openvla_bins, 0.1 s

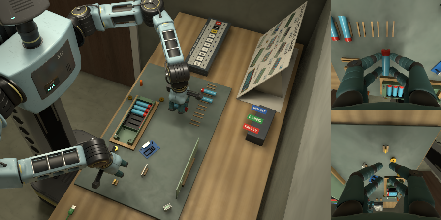R -175 198 1220, 11 34 94, -93 -29 21, 12, tips 19 -14 131, 19 14 131, -19 14 131, -19 -14 131. L 58 -14 1403, 6 52 85, -39 80 -46, 12, tips 19 14 130, 19 -14 130, -19 -14 130, -19 14 130. Base. Camera 1199, 0 -60 -80

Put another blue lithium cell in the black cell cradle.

128 128 128 128 128 128 27 128 128 128 128 128 128 128 128 128 128 128 128 108 130 127 135 130 126 0 128 128 128 128 128 128 128 128 128 128 128 128 128 128 128
